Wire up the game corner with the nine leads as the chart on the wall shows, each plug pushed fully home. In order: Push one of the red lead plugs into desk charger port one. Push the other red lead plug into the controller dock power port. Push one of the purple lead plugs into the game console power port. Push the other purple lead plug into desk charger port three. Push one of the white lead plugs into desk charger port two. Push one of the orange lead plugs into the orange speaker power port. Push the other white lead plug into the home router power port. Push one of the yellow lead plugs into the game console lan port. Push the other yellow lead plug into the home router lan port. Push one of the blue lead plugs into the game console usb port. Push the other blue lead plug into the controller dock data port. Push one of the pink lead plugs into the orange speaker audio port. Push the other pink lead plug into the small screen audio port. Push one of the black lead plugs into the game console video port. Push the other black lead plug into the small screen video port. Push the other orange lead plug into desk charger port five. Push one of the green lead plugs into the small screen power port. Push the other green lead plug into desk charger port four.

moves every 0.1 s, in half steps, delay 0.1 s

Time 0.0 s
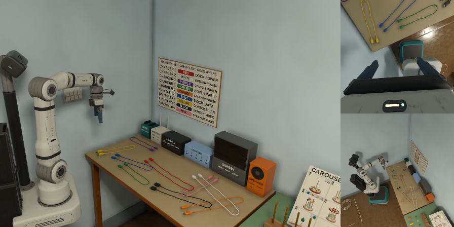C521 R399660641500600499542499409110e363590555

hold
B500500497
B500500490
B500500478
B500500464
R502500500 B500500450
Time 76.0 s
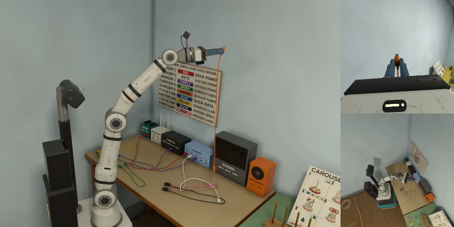C521 R559545570599486507507500400013e442624554

hold
hold
hold
hold
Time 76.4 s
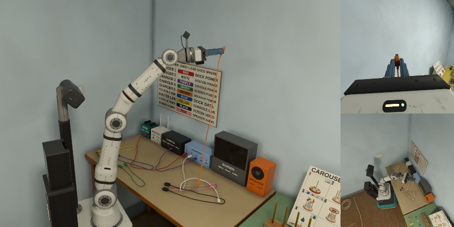C521 R559545570599486507507500400013e442624554

hold
hold
hold
hold
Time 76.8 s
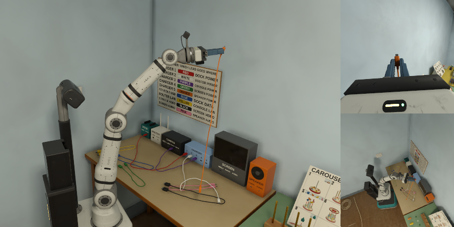C521 R559545570599486507507500400013e442624554

hold
hold
hold
hold
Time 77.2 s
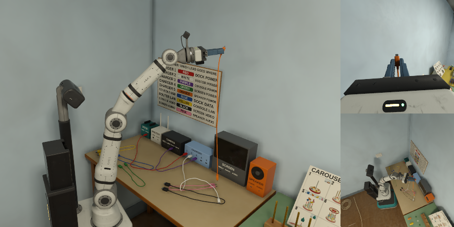C521 R560545570599486507507500400013e442624554

hold
hold
hold
hold
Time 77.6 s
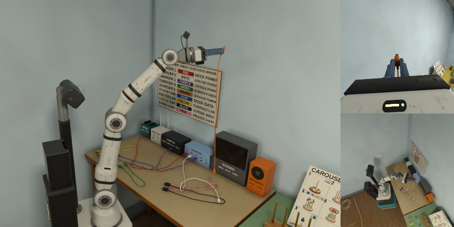C521 R559545570599486507507500400013e442624554

hold
hold
hold
hold
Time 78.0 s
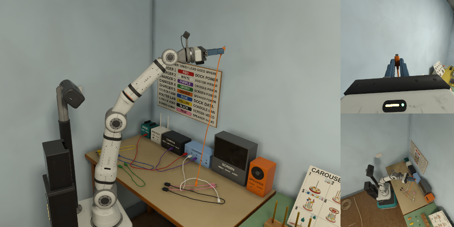C521 R559545570599486507507500400013e442624554

hold
hold
hold
hold
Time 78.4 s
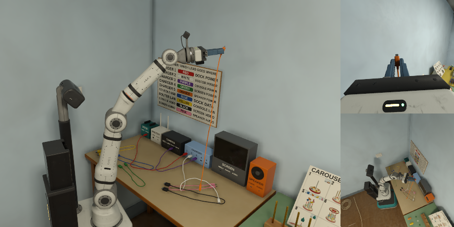C521 R559545570599486507507500400013e442624554

hold
hold
hold
hold
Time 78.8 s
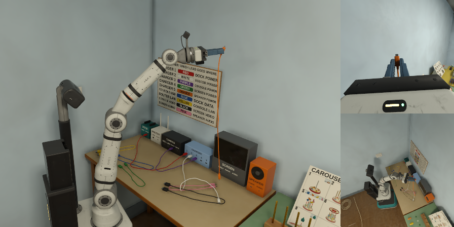C521 R560545570599486507507500400013e442624554

hold
hold
hold
hold
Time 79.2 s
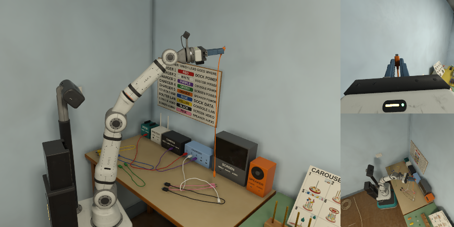C521 R559545570599486507507500400013e442624554

hold
hold
hold
hold
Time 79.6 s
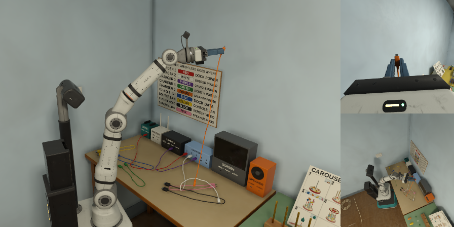C521 R559545570599486507507500400013e442624554

hold
hold
hold
hold
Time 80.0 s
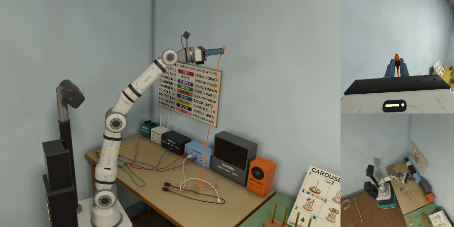C521 R559545570599486507507500400013e442624554

hold
hold
hold
hold
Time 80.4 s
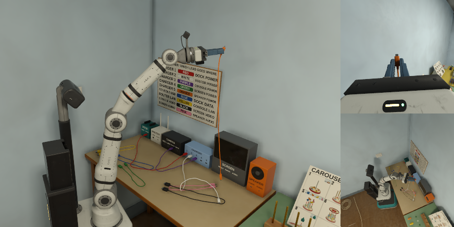C521 R560545570599486507507500400013e442624554

hold
hold
hold
hold
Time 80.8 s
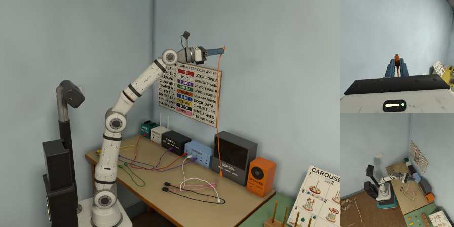C521 R559545570599486507507500400013e442624554

hold
hold
hold
hold
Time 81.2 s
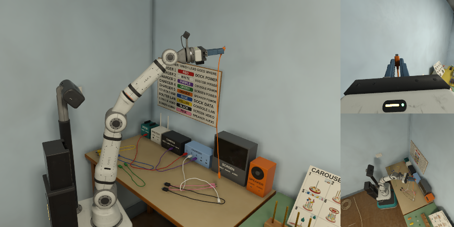C521 R560545570599486507507500400013e442624554

hold
hold
hold
hold
